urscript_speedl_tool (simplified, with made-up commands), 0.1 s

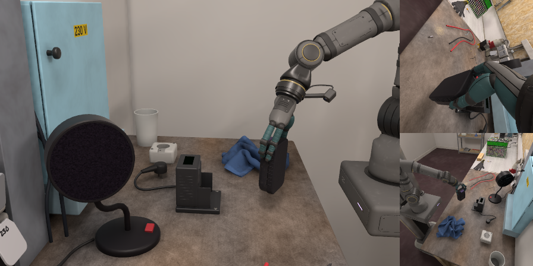R 165 299 798, -14 98 11, -53 2 -85, 67, tips 13 -1 105, 16 79 107, 3 78 105. Camera 447, 0 31 95, 100 -1 0

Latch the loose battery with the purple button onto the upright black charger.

speedl(in_tool([-0.178, 0.048, -0.067, -0.12, 0.01, -0.62]), a=5)
rq_move(90)
set_thumb([0.000, 0.000, 0.000])
set_index([0.000, 0.000, 0.000])
set_middle([0.000, 0.000, 0.000])
